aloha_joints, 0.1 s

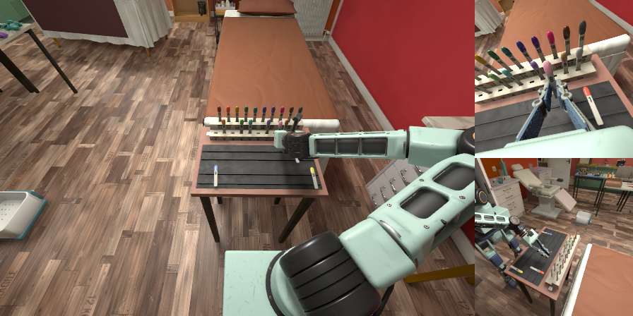R joints 66 74 67 132 28 -53 98, 586 -46 101, 77 0 -64, -1 -100 -1, 13. Torso joints 438. Base. Camera -6 135 713, 61 0 -80, 0 -100 0
[1.150, 1.290, 1.165, 2.298, 0.486, -0.921, 1.707, 0.09, 0.438, 0.000, 0.000, 0.000]

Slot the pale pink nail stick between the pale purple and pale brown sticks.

[1.141, 1.443, 1.131, 2.228, 0.189, -0.969, 1.762, 0.06, 0.438, 0.000, 0.000, 0.000]
